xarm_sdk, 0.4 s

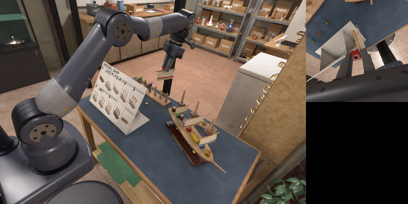R 623 -22 1149, -23 13 -96, -38 -93 -3, 23. Base. Camera 38 -471 1506, 59 52 -62, 70 -71 8
arm.set_servo_cartesian([622.7, -21.7, 1149.2, -178.2, 15.2, -21.6])
arm.set_gripper_position(177)
base.move(0.0, 0.0, 0.0)

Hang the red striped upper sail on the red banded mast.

arm.set_servo_cartesian([622.7, -22.0, 1149.3, -178.2, 15.2, -21.6])
arm.set_gripper_position(5)
base.move(0.0, -114.7, -0.1)
